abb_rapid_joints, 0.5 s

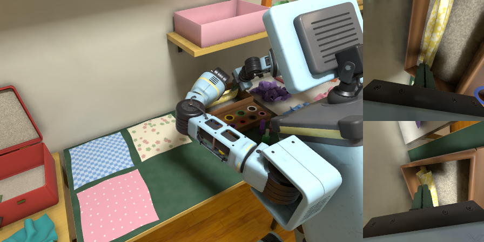R joints 135 18 -109 78 -108 61 -21, 707 -89 97, 58 0 -82, -82 1 -58, 2. L joints 127 20 -95 79 63 -69 -25, 707 92 99, 58 -1 -82, -82 0 -58, 2. Torso joints 321. Base. Camera -147 616 762, 71 -32 -63, -46 -89 -7
T_ROB_R: MoveAbsJ [135.3,17.9,-109.1,78.5,-108.2,61.1,-20.7], vmax, fine, tool0;
T_ROB_R: g_MoveTo 1.8;
T_ROB_L: MoveAbsJ [126.7,20.2,-95.2,78.7,63.2,-69.2,-25.5], vmax, fine, tool0;
T_ROB_L: g_MoveTo 1.8;
Set_torso [320.8];
Set_base [0.0,0.0,0.0];

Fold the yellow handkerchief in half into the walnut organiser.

T_ROB_R: MoveAbsJ [133.5,18.4,-108.5,79.4,-103.6,63.5,-22.6], vmax, fine, tool0;
T_ROB_R: g_MoveTo 0.0;
T_ROB_L: MoveAbsJ [125.9,20.3,-96.6,79.7,68.0,-71.1,-25.7], vmax, fine, tool0;
T_ROB_L: g_MoveTo 0.0;
Set_torso [319.2];
Set_base [-0.1,0.3,0.0];
